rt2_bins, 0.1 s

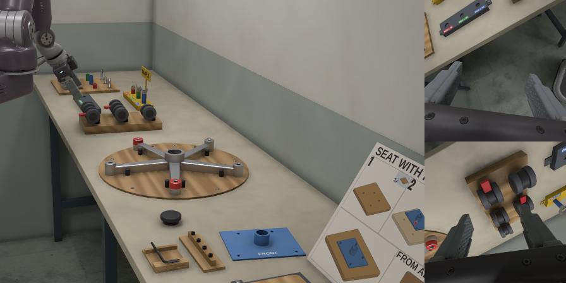R 448 -121 1017, 49 -22 -85, 77 57 29, 70. L 437 248 1071, 46 -50 -73, -88 -22 -41, 94. Base. Camera -1292 -1336 1549, 88 36 -32, 39 -92 4

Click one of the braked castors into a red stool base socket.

0 130 128 125 118 136 129 65 128 128 128 128 128 128 0 128 128 128
